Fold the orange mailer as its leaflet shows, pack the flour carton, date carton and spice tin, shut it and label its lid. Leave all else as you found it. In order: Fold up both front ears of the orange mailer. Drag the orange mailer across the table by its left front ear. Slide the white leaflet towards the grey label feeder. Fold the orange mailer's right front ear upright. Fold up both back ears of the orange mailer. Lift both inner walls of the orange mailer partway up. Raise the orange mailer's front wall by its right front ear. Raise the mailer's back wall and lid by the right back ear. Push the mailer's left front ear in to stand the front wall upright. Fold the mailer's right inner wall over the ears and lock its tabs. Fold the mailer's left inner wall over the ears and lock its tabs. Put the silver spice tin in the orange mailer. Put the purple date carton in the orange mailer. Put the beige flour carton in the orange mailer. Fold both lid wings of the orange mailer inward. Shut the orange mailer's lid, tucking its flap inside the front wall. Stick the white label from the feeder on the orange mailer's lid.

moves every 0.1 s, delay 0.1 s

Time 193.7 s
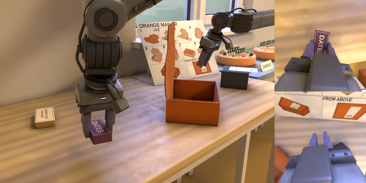C518 R571567561473593525566500575024e669510562 L478573400487595529591500541044e550469387

B489501558
B490501553
B492501541
B496501523
hold
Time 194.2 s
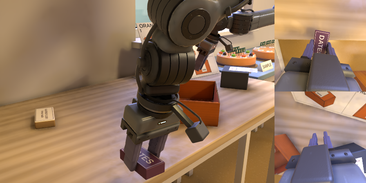C518 R563567544469593519550500587024e659510566 L504573368482595525581500558044e576469371

hold
hold
hold
hold
L500500500
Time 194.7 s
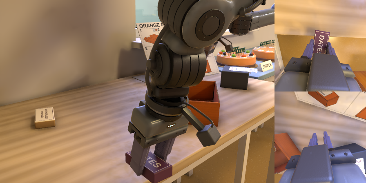C518 R562567543468593518549500587024e658510566 L505573366482595525581500559044e578469370

hold
hold
L511496519500495500500
L521492537500490500500
L528491543500489500500
L525490542500489500500
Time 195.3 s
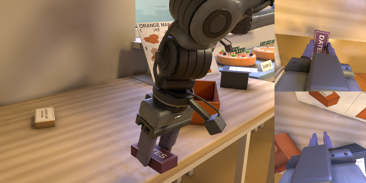C518 R562567543468593518549500587024e658510566 L509571374480595524576500565044e588471370

L524489542500488500500
L525490543501489500500
L525491543501489500500
L524491543500489500500
L524491543500489500500
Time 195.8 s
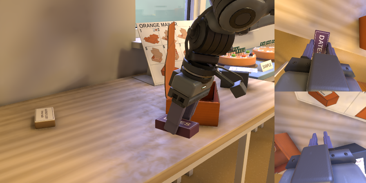C518 R563567543468593518549500587024e658510566 L523565398475595519560500580044e610475376

L524492544500489500500
L522493545501490500500
L520494546501492500500
L517495547500493500500
L515496548500494500500
